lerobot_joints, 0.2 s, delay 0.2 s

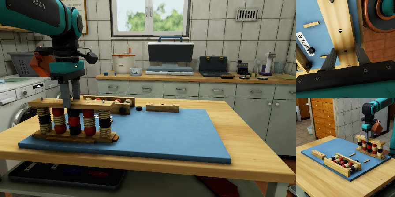R joints -6 -15 108 0 87 -81, 498 46 1019, 0 0 -100, -100 6 0, 48. Camera -37 -218 1180, 96 6 -26, 6 -100 0
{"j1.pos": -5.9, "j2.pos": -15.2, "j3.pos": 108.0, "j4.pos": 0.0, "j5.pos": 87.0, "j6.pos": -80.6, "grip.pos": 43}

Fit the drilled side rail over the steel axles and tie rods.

{"j1.pos": -5.9, "j2.pos": -15.2, "j3.pos": 108.1, "j4.pos": 0.0, "j5.pos": 87.0, "j6.pos": -80.6, "grip.pos": 59}
